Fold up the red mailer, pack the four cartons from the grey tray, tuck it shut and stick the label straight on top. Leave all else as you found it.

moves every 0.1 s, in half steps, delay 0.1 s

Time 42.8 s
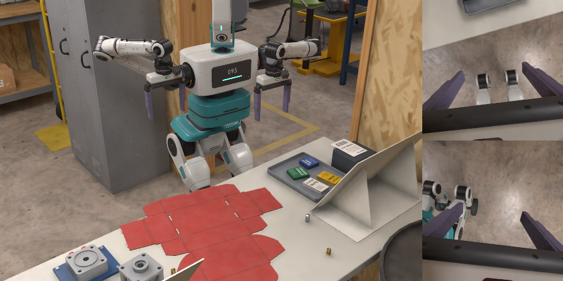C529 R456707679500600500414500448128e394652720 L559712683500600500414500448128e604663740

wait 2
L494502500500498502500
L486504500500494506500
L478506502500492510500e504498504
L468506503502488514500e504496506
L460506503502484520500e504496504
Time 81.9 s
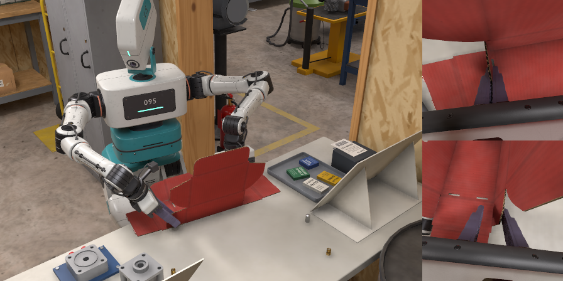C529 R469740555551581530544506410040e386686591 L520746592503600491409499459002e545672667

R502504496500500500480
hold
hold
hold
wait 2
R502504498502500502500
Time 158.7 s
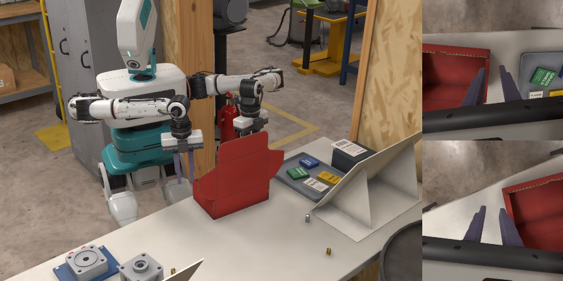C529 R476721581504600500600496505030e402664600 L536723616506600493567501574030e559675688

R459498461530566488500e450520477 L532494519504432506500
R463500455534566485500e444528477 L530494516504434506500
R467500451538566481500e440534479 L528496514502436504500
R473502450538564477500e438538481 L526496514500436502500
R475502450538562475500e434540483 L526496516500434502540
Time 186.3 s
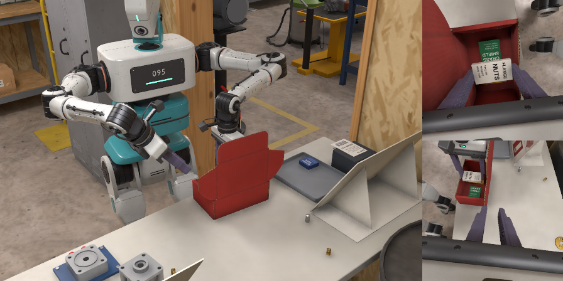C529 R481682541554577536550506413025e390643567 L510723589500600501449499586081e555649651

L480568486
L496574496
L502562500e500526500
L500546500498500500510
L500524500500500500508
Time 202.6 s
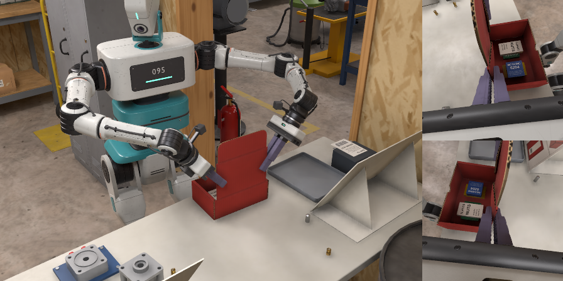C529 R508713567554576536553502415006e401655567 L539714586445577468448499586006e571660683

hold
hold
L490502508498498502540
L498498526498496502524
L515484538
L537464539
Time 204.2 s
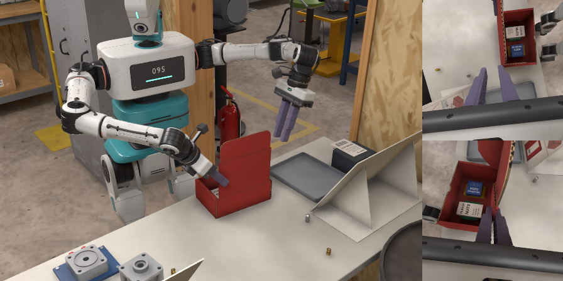C529 R510714568555576535551502414005e401654567 L552683582477596486447499585025e563638665

L448496469508500482500e459474453
L446496471510500484500
L446494471508500484500
L448496473508500484505
L450498481508500486500
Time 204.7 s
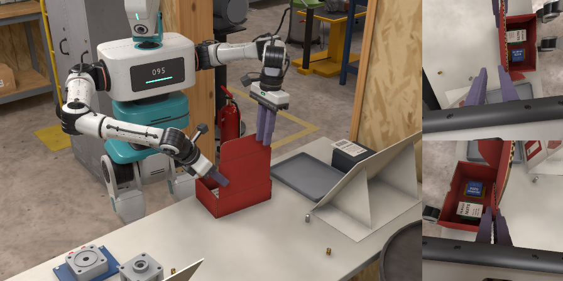C529 R510714568555576535551502414005e401655567 L538681574493600495448500585025e550632651

L452500491508500488515
L458504513
L463512535502500498514e522494522
L469528542
L471544536
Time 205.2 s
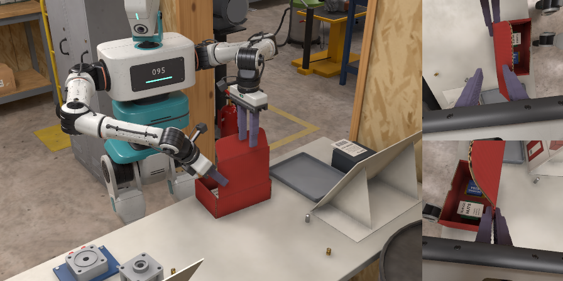C529 R509714568555576535553501415005e401655567 L527683577502600500447501585044e545630646

L478556526
L486558514500500504500
L494558504
L498550496
L498534496
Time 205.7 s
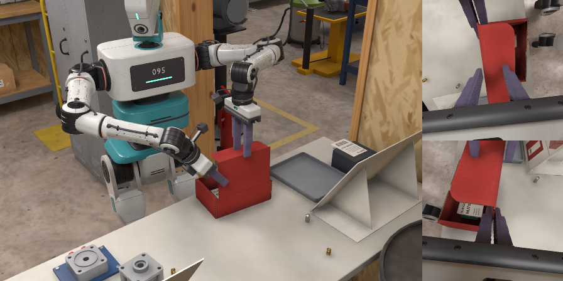C529 R509714568555576534552502414006e401655567 L524696581501600500447501585045e551635650

hold
L500508500
R496510494
R496510494500502502513
R500508500498504500500
R502506506498506500500
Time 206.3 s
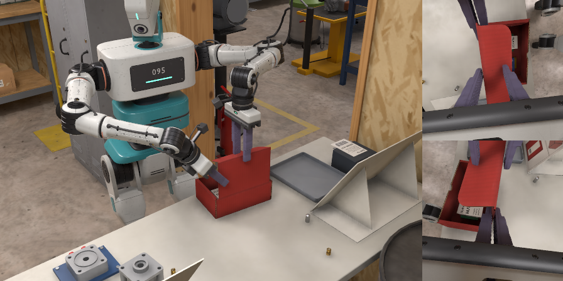C529 R510714568555576534551501414005e401655567 L523698581500600500447500585045e552637650

R504502510498506500500
R504496512498504500500
R484470496
R462448479e466468497
R452436473 Le500494502
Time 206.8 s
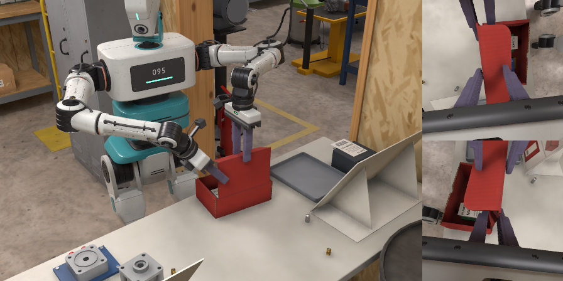C529 R508709569557576531548499412019e398653567 L523698581500600500447500585045e552637650

R450440475500500502536
R446464485498500508500
R442492499494500514500
R436528517490500522500
R436556529488500528500
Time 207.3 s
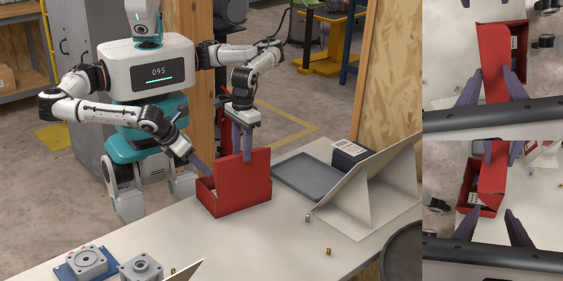C529 R493700565551581527548499412054e387644567 L523698581500600500447500585045e552636650

R453564537486500528500e498476504
R473562542488498524500e524478502
R499560546490498522500e546486501
R519560546490500520500e566490503
R527556544492500516500
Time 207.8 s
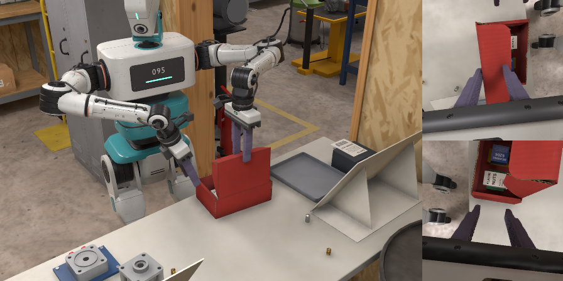C529 R485717577531594517548500412054e389639568 L523698581500600500447500585045e552636650

R523548538494500512500
R514542522496500508500
R506534508 L502504502
R502518502 L500514520494504496500
L495526538488510494500
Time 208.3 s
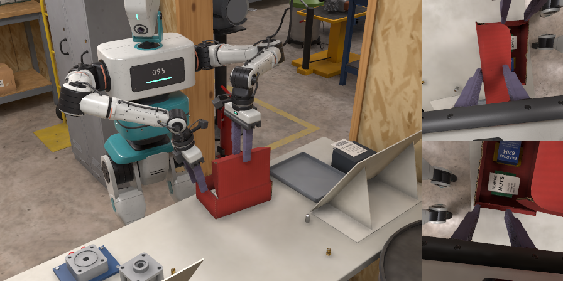C529 R489727584523596512548500412054e402640569 L523699582500600499448501585045e552636650

R500512500500500502500 L495534544486508492500
L493538544486502490500
L491544540484500488500
L489548536484500490500
L491552532486500492500e516510522
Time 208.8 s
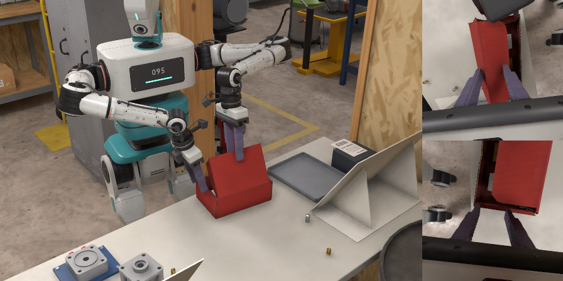C529 R489727584524596512548499412054e402641569 L519706593509598483453519586046e560638661

L494554526486500490500
L496550520484498490500
L496548516486498492500
L498546512488500494500
L498540508488500494500
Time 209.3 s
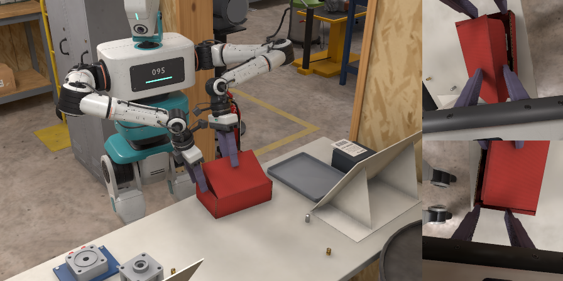C529 R489727584524596512548499412054e402641569 L516718599518593469455536582046e563641665

L500526504
hold
hold
hold
hold
L504504500502500502510
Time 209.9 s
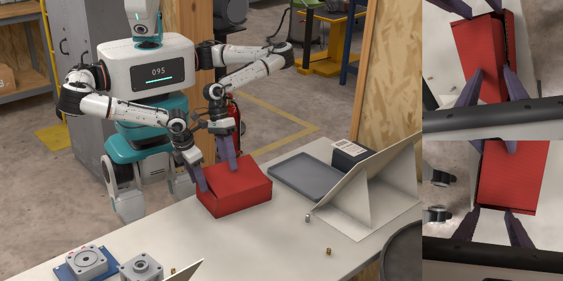C529 R489727584524596512548500412054e402641569 L515722600520591465457541580046e563644664

L504506504502502502521
L500508510
L498510514502500500532
L494508512
L494508512
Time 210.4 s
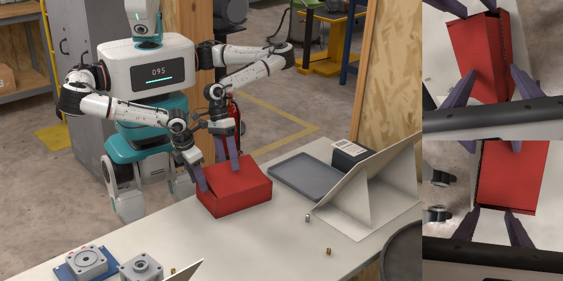C529 R489727584524596513548500412054e402641569 L515723603519592465457540581078e564645665

L494510512
L494514512
L496518510
L498520508
L498522506
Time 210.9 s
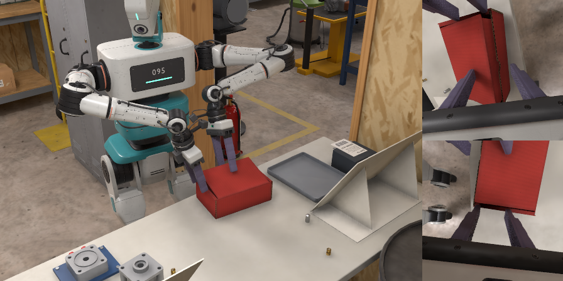C529 R489727584524596513548500412054e402641569 L513726605519592465457540581078e564646665

L498522504
L498522502e500504496
L498520502
L500512500
L500506500
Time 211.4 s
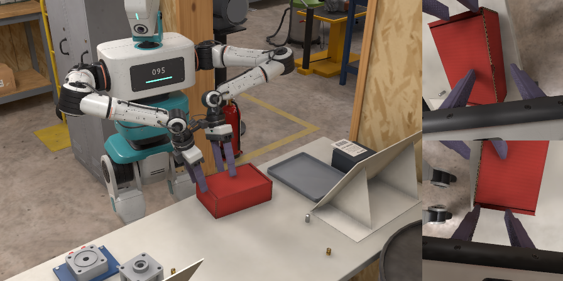C529 R489727584524596513548500412054e402640569 L513732606519592465457540581078e564648664

hold
hold
R498492500 L502464500
R498470500 L506430500502500500460
R500452502e498470506 L522428502498500500460
R500452502 L544448505494500498460
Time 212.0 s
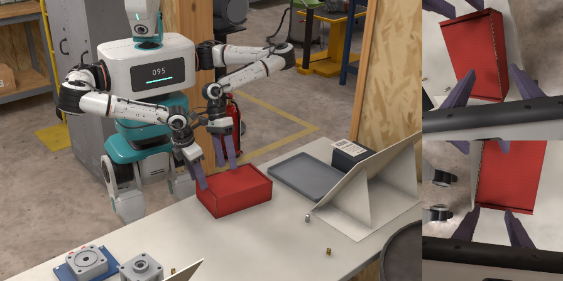C529 R489723584523597513548500412054e402639569 L514722606519592465457540581078e564645666

R500472500 L574472507490500494500
L596490510486500492473
L604496512484498492500e528518612
L606498512484498490500e518520610
L606498512484500490500e508524610
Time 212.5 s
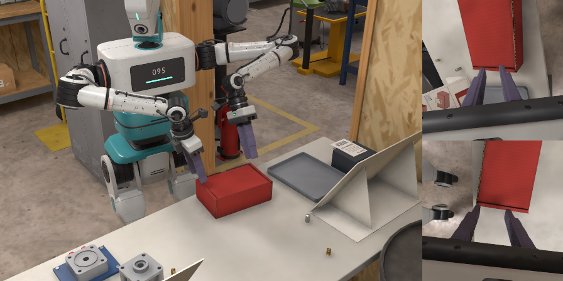C529 R489718584523597512548500412054e401635570 L537716609524586455459551576030e572645690

L608500512484498492500
L608500514484498492500
L606500514486498490500
L606498512484498490500
L606498512484500492500
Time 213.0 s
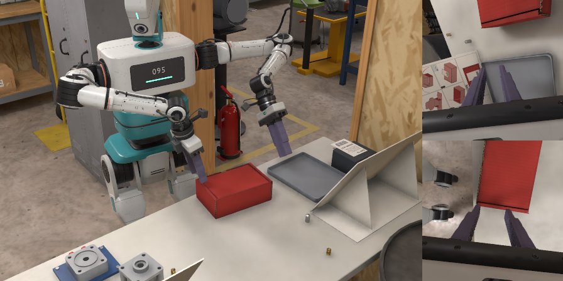C529 R489718584523597513548500412054e401635570 L567716612531576443464565567030e571652719

L606496514484500492500
L606496514484498492500
L606496514484498492500
L606498514484498490500
L606498514484498490500
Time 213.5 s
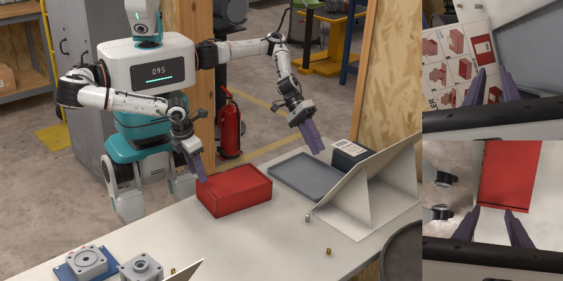C529 R489718584523597513548500412054e401635570 L597715616537564433469577556030e566656734

L606498514484500492500
L606496514484500492500
L598496514486498492500
L560496507490498494500
hold
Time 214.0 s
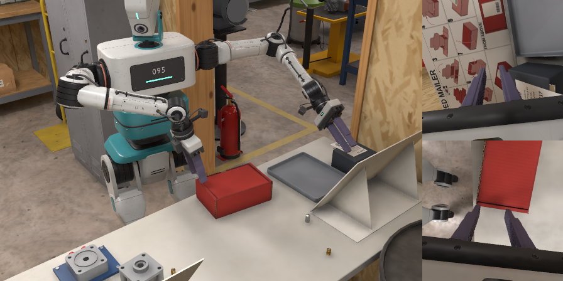C529 R489718584523597512548500412054e401635570 L625715620543551425475586544030e565656735

hold
L500500502
hold
B499500500
B491500502
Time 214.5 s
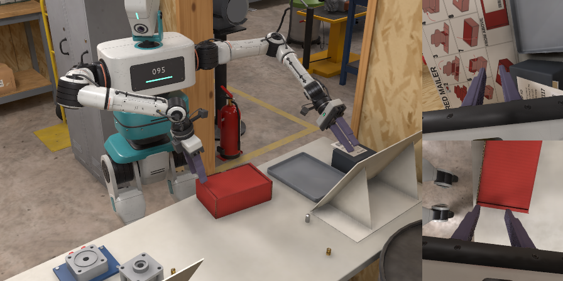C529 R489718584523597512548500412054e401635570 L625715620543550425476587543030e565656735

B478500507
B463500512
B452499515
B446499517
B445499517
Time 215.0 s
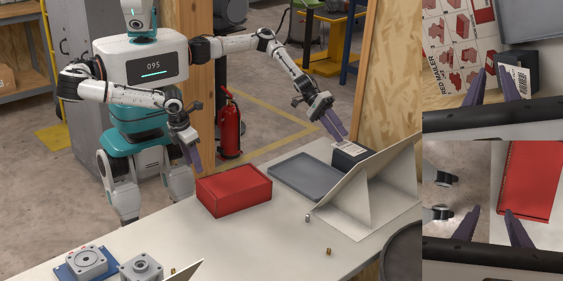C529 R484718601522597514552500414054e397635582 L619715643546550426474587542030e556656752

B449499516
L500500498 B458499513
B470500510
B485500505
hold
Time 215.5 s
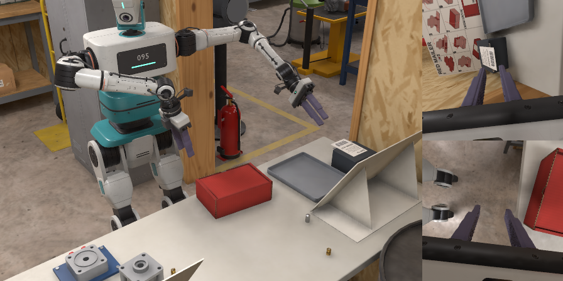C529 R477718625522597514556500417054e391635602 L609714673550549429472587541030e540656781

hold
hold
hold
hold
hold
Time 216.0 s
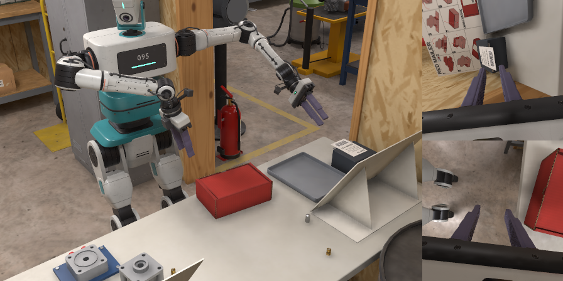C529 R477718624522597514556500417054e390635602 L609715673550550429472587541030e539656781

R502500496 L502502498
R506502478500502500500 L506508492498500498500
R513504458 L510514484494500496500
R517504448500504500500 L514518482494500496500
R517504446500504500500 L512518480494500496500
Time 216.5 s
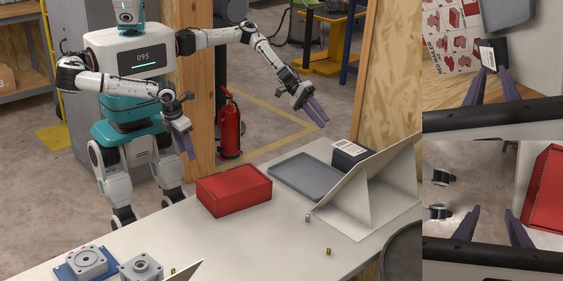C529 R479719618522597514555500416054e391637602 L611717670550547427474588539030e540656779

R517504448500504500500 L510518480494500496500
R515504448500504500500e514506502 L510518480494500496500
R515504450498504500500 L512516480494500496500
R519504444498504500500 L512518480492500496500
R523504426500506500500 L516522474492500496500
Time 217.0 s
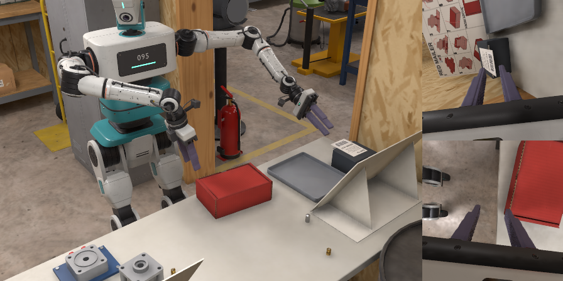C529 R483720603522597514552500415054e395640602 L614722665552541425477591534030e543660773

R527508412500506500500 L520528470492500494500
R525520420498506500500 L523522468492500494500
R519532440498506500500 L522518472
R511538468 L523504468
R504538488e510514506 L518500470
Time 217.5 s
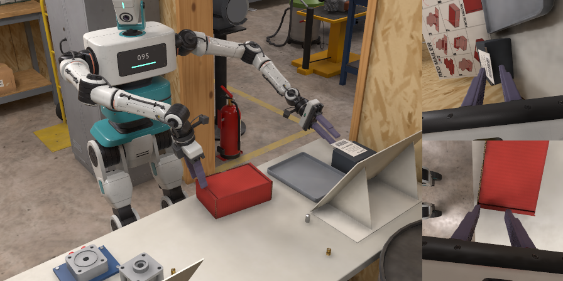C529 R489725584522597513547501412054e406649606 L620728657553535423480594529030e543675766

R502522498e502502502 L510500482
R498514500
hold
L500502500500500500471
hold
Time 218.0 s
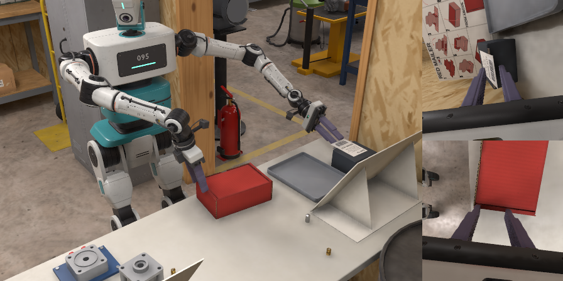C529 R490727584523596513547500412054e407651606 L622727653553535423481594529030e545676761

hold
hold
hold
L502500498
L500514500
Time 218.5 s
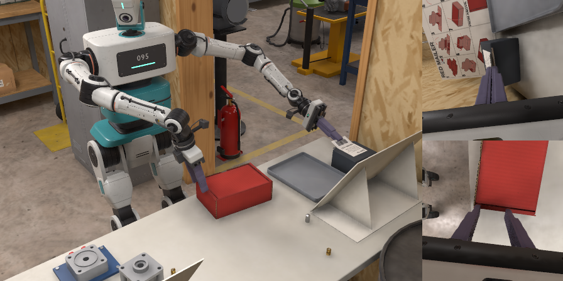C529 R490727584523596513547500412054e407651606 L622726653554533422482594527000e545676762

L498496500
L496476500
L490452498
L486440496
L488440492
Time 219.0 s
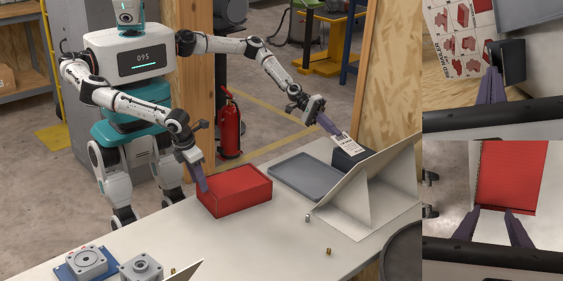C529 R490727584523596513547500412054e407651606 L620718653553534423481594528000e546668762

L486444490
L488460492
Re502502500 L496484496e498494506
Le498506504
hold
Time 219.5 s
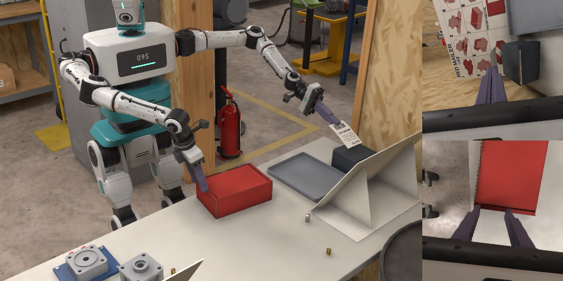C529 R490727584523596513547500412054e407651606 L618708651553535423481594529000e547657764

hold
hold
L500500498
L490500494
L454500475500502500500
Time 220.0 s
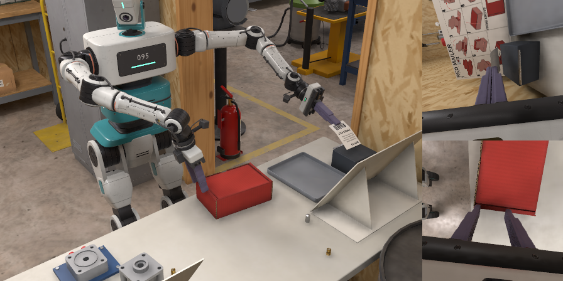C529 R490727584523596513547500412054e407650606 L617707651553534423481594529000e547657764

L419502457
L405502450502502502500
L403502448504504502500e506492480
L405502450e508492472
L405502450502502502500e509498466
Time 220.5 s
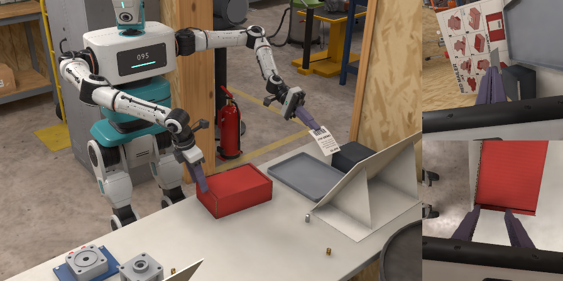C529 R490727584523596513547500412054e407650606 L594707640551536422481593530000e548656762

L405502450502504502500e509500460
L405502448502504502500e509500450
L405500448502504502500e509496444
L403502450
L403502450502502502500
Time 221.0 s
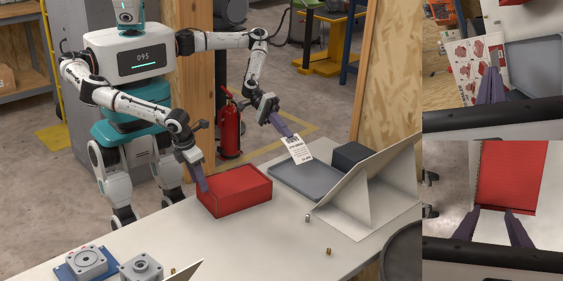C529 R490727584523596513547500412054e407651606 L567707626548538421480593532000e550656750

L405500450502504502500
L405500450502504502500e495498420
L405502450502502502500
L403500448502502500500
L403502450504504500500
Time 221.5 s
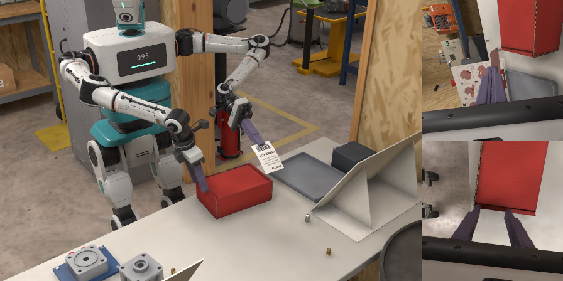C529 R490727584523596513547500412054e407650606 L540707612546540421480592534000e549656728

L405502450e471504412
L405502450502502502500e461500407
L405500450502502502500
L413500455502504502500
L450502473
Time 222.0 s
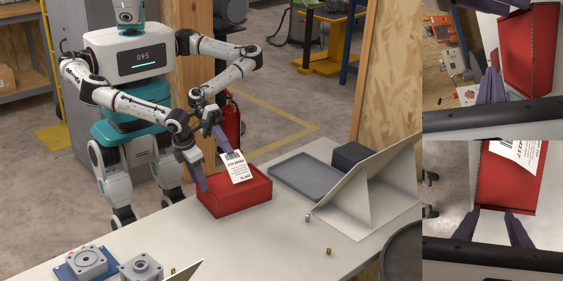C529 R490727584523596513547500412054e407650606 L513707599543542420480591537000e540658702

L486500492
hold
hold
L502502498
hold
L504504498
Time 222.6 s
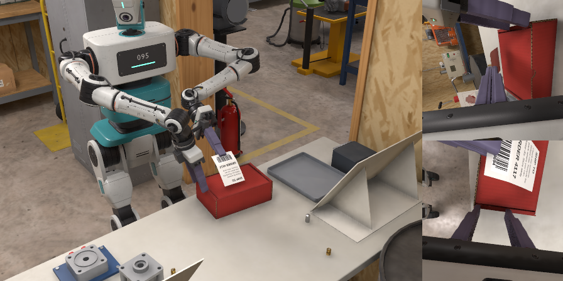C529 R490727584523596513547500412054e407650606 L509707597543542420480591537000e536659697

L504504496
hold
hold
L500522500
L500544500
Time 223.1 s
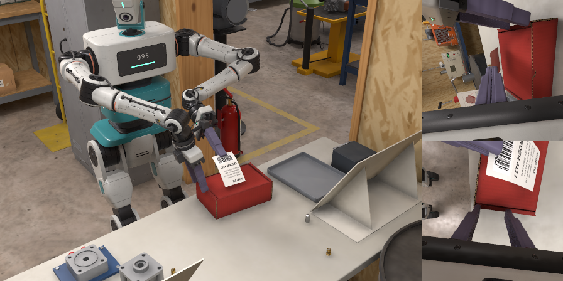C529 R490727584523596513547500412054e407650606 L509708596543542420480591537000e536659697

L500550500500502500500e496522498
L500546502e498518500
L500540502500502500500e496522500
L500538502e496520500
L500534502
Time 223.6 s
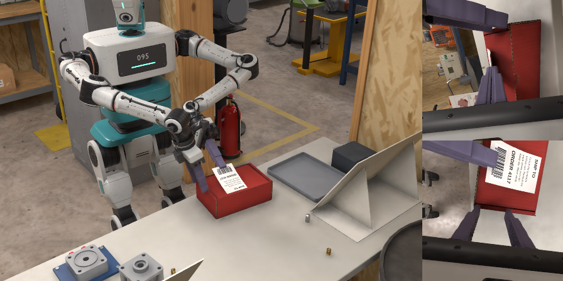C529 R490727584523596513547500412054e407651606 L509720597542542420481591538000e535666697

L500530502
L500518500
L502506498500500500513
L502496498
L502490498
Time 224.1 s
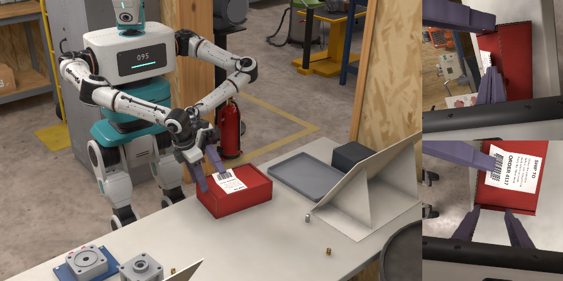C529 R490727584523596513547500412054e407650606 L509725597541542419481591538002e535669697

L494488514
L488482528502500500500
L490476522508500504500
L500472498514500508487
L517482466514500508500e498464490
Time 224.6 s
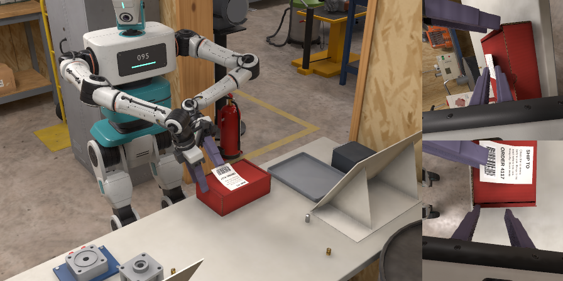C529 R490727584523596513547501412054e407651606 L507719601540546421479589541013e536666698

L529494442512500506500
L533504431
L537512427
L537516429
L533516435
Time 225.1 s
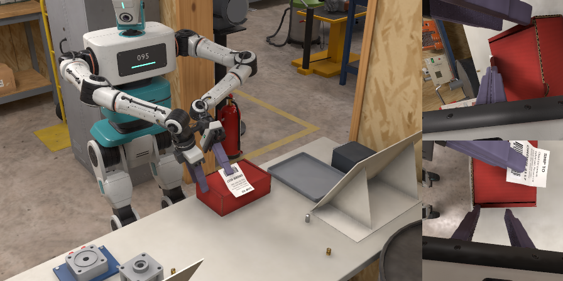C529 R490727584523596513547501412054e407651606 L516719584539553425475585547000e533662693

L521524456e482508482
L510530480
L498524504
L490518522
L483510536
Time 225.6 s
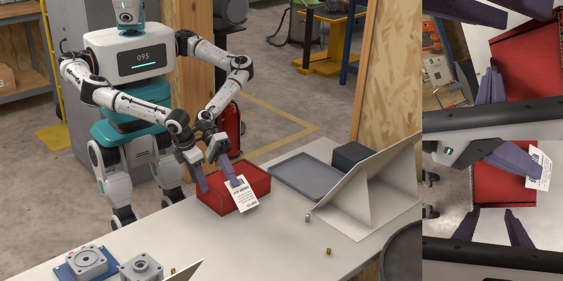C529 R490727584523596513547501412054e407651606 L519725578539553424476585547000e530665689

L477510546
L475510550
L473510550
L473510550
L473508548e510498512
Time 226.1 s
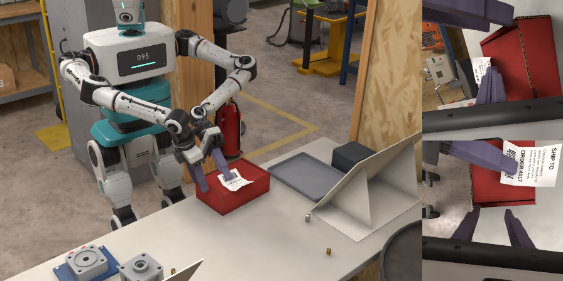C529 R490727584523596513547501412054e407651606 L513725590539551424476586546000e533666694

L477502546e510490510
R496508498 L479490544
R486484496 L483466536
R472454496498502502500 L483444532502500500540
R452434501498504500500 L479434538
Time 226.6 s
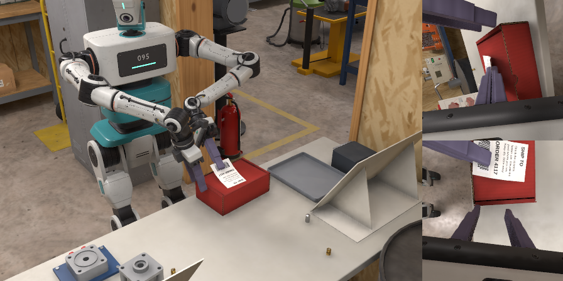C529 R488725583522597513547501412054e406650606 L507720601538553424476585547000e536664698

R432434509 L477434546
R424436513 L475432548
R428440513 L475436548e506462504
R454464509 L486460530
R484490504
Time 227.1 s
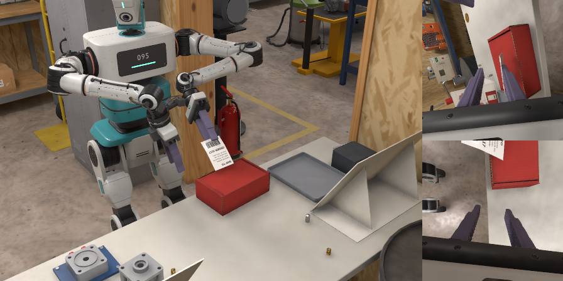C529 R470707585523597511545499411054e384638600 L501702613538553424476585547040e539654701

L502502498500498500500
hold
hold
hold
L500500500
